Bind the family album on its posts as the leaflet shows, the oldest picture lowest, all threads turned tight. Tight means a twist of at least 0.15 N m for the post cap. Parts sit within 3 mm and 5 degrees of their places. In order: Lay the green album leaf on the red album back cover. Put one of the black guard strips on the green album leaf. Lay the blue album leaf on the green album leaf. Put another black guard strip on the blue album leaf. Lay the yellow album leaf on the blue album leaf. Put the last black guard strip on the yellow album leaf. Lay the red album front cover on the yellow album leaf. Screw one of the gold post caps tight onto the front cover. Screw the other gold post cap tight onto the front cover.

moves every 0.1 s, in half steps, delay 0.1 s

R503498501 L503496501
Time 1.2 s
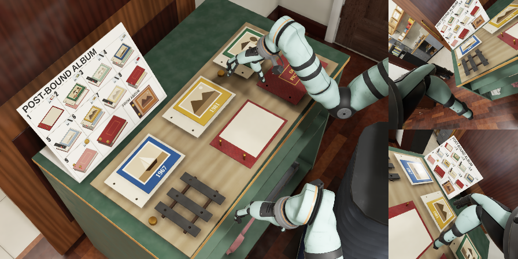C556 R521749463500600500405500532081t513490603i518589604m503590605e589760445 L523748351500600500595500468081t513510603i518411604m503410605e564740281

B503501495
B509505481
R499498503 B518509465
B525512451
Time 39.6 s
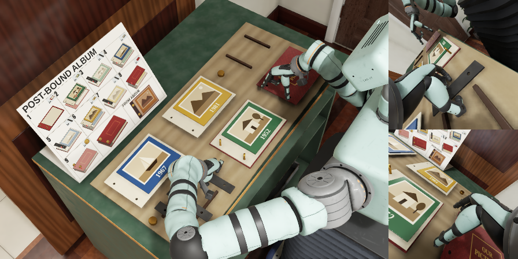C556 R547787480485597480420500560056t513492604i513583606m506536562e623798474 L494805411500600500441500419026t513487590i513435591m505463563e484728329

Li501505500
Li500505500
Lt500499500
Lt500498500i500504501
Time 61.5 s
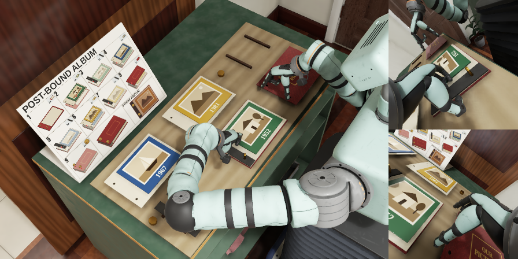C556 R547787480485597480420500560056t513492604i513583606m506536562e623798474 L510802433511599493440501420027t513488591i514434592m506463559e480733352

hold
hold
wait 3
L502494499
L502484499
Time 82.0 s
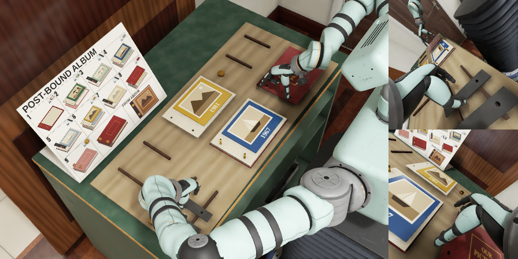C556 R547787480485597481420500560057t513492604i513587604m506536562e626726523 L478793389499600500439500421027t513488604i513434605m506463563e491711318

L498526501
L500520500
L502512499e493504511
L502504499
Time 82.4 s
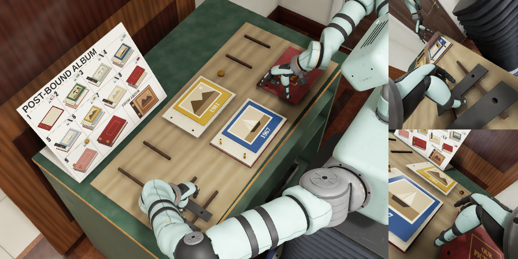C556 R546787480485597481420500560057t513492604i513587604m506536562e626726523 L477799389501600499439500420027t513488604i513434605m506463563e489714320

hold
hold
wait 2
Lt500494500i500505500
hold
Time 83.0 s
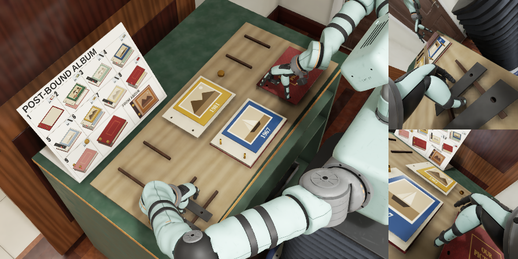C556 R547787480485597481420500560057t513492604i513587604m506536562e626726523 L477800389500600499439500420026t513488604i513434605m506463563e489714321

Li500505500
Lt500496500i500505500
Lt500497500i500505500
Lt500497500i500505500
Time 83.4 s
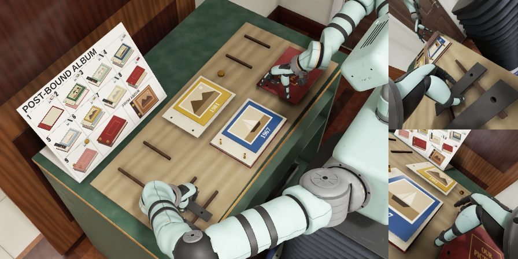C556 R547787480485597481420500560057t513492604i513587604m506536562e626726523 L477800389500600499439500420017t513481604i513441605m506463563e489714321

Lt500497500i500505500
Lt500499500i500502500
Lt500495499i501506498m500500498
Lt500490498i501509497m500500497
L503496500i501510497
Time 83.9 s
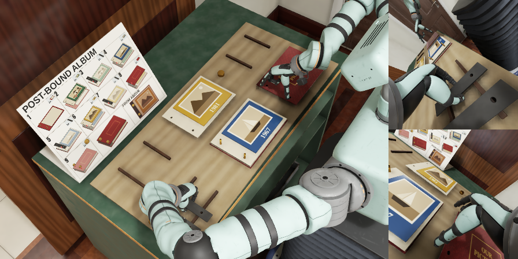C556 R547787480485597481420500560057t513492604i513587604m506536562e626726523 L477800389500600499439500420015t513481604i513444605m506463562e489714321

L503490500t501489498m500500497
L505480504m500500497
L509470508
L518462519i501510498m500500497
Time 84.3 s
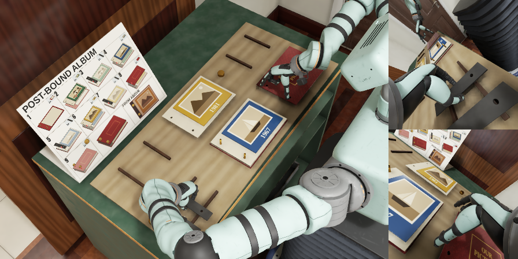C556 R546787480485597481420500560057t513492604i513587604m506536562e626726524 L478798390500600500439500420014t513480604i513444605m506463558e489713320

L529460534
L540466548
L548476559m500500498e487486535
L556486568
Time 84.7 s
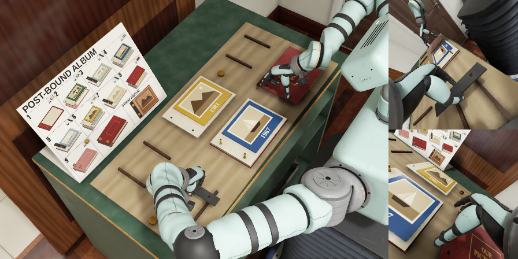C556 R547787480485597481420500560057t513492604i513587604m506536562e626726523 L484791398500600499439499420014t513480605i513444605m506463555e489710322

L560492575
L563496575m500499498
L563496575e482494578
L562498573503498500500e486488579
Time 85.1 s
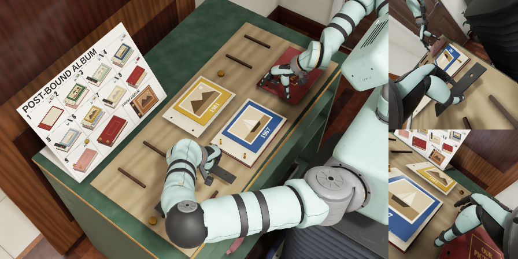C556 R547787480485597481420500560057t513492604i513587604m506536562e626726523 L497790415500600499439499420014t513480605i513444605m506462553e484708334

L557498570e491492583
L551500559e496492576
L540502545
L526504530
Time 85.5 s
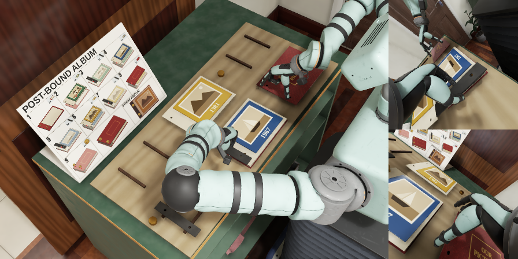C556 R547787480485597481420500560057t513492604i513587604m506536562e626726523 L508790430500600499440500420014t513480605i513444605m506462552e482705352

L514504515
L506502505
hold
hold
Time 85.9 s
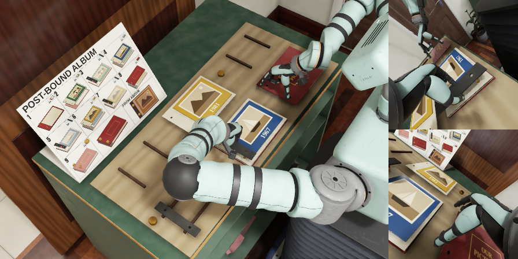C556 R547787480485597480420500560057t513492604i513587604m506536562e626726523 L511791433500600500440500420014t513480605i513444605m506462552e482705358

hold
L503502500499504498500t500489497
L501506502496506498500
L501506502
L502504499
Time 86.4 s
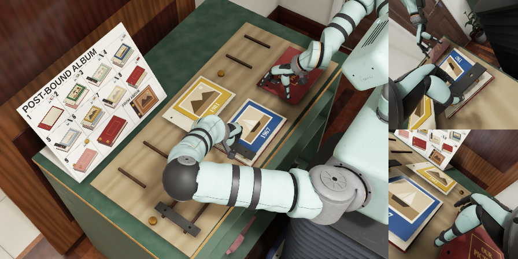C556 R547787480485597481420500560057t513492604i513587604m506536562e626726523 L511792433501600498438499421014t513479604i512444605m506462552e482707359

L502502496
L504500495
L503500498
L504498502
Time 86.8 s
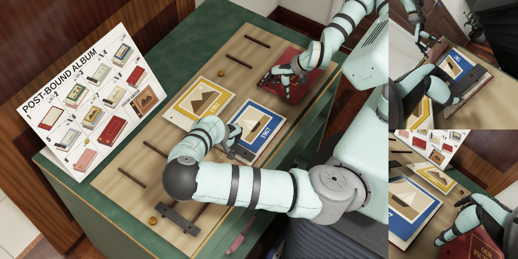C556 R547787480485597480420500560057t513492604i513587604m506536562e626726523 L511793433501600498438499422014t512479604i512444605m506462552e482708359

L502498503
L498498501
L497498500
L498498497
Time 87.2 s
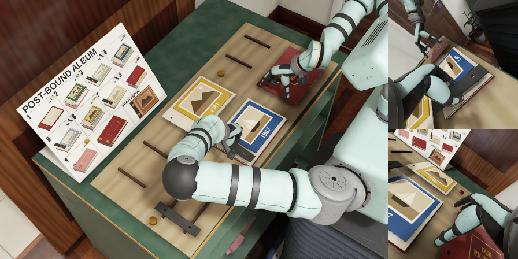C556 R547787480485597480420500560057t513492604i513587604m506536562e626726523 L511794434501600498438499422014t512479604i512444606m506462552e482708359

L499500496
L502500496
hold
L504498499
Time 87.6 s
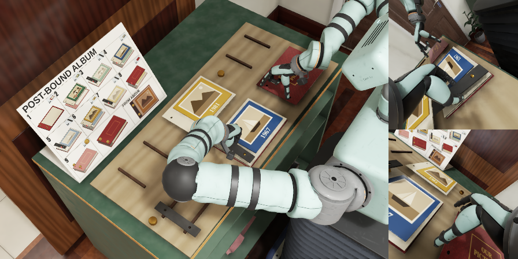C556 R547787480485597481420500560057t513492604i513587604m506536562e626726523 L511794433501600498438499421014t513479604i512444606m506462552e482708359

hold
L502498499
hold
L502498499
